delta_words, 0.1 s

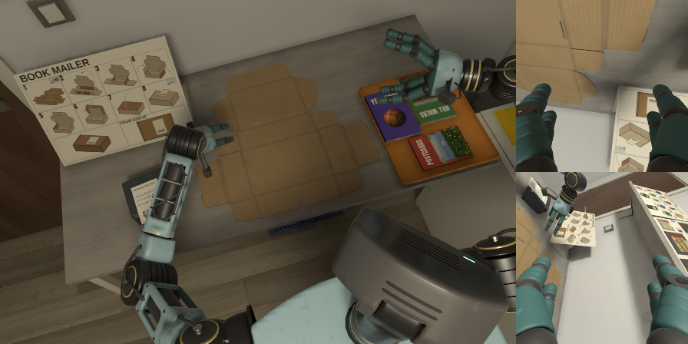R 203 680 550, -96 11 27, -3 -95 30, 112, tips 19 -66 131, 19 66 131, -19 66 131, -19 -66 131. L -226 956 564, -1 86 51, -96 14 -25, 112, tips 19 66 131, 19 -66 131, -19 -66 131, -19 66 131. Base. Camera 1977, -8 90 44, 100 9 0

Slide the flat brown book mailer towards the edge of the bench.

R right 40 down 87 away 119 tipnear 33 cw 33 tipleft 28t500500500i500500500m500500500r500500500 L right 0 tipaway 0t500500500r500500500 B500500500
